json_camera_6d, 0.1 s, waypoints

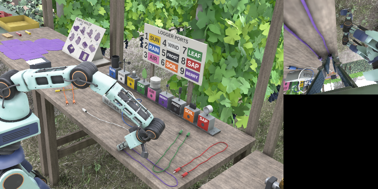R -91 241 1498, -51 37 77, -74 28 -62, 11. Base. Camera 922, 5 -89 -45
{"arm": {"position": [-0.091, 0.241, 1.498], "rotation": [0.444, 0.886, -0.134, -0.736, 0.275, -0.619], "gripper": 0.011}, "base": [0.000, 0.000, 0.000]}

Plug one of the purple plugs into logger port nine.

{"arm": {"position": [-0.091, 0.230, 1.498], "rotation": [0.442, 0.888, -0.130, -0.737, 0.276, -0.617], "gripper": 0.000}, "base": [0.000, 0.000, 0.000]}
